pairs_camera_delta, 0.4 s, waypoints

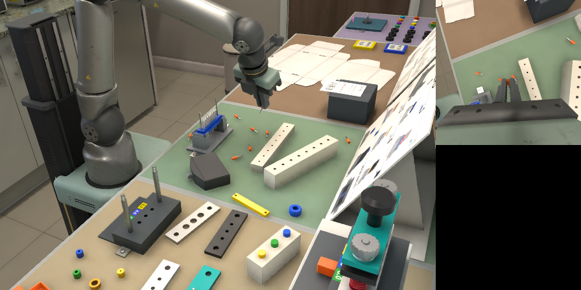R 118 -111 1133, 24 59 77, 74 40 -53, 6. Camera 623, -6 -84 -54

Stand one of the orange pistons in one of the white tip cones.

position x=-80 y=-1 z=-16 rotation rx=+18.1 ry=+3.0 rz=-17.2 grip=-6
